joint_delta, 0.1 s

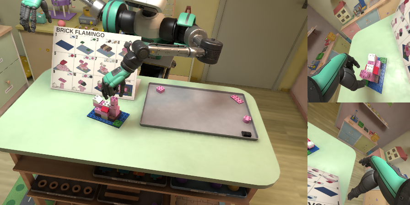R joints 18 115 30 103 108 -78 24, 497 -359 1106, 0 0 -100, 100 0 0, 96, tips 15 -12 123, 21 106 124, 4 106 125, -13 107 122, -28 104 102. L joints 115 33 -86 84 95 -63 1, 623 26 928, 0 1 -100, -63 78 1, 27, tips 15 -17 125, 15 -75 126, 7 -43 69, -10 -42 59, -21 -40 54. Torso joints 123. Base. Camera 1286 357 1499, -75 -18 -63, -29 95 7

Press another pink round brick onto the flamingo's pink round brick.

R500501500500500500500500t500500500 L502499500497503497499498t500499500i500501500m499500505r500502505l500501503 B500500500
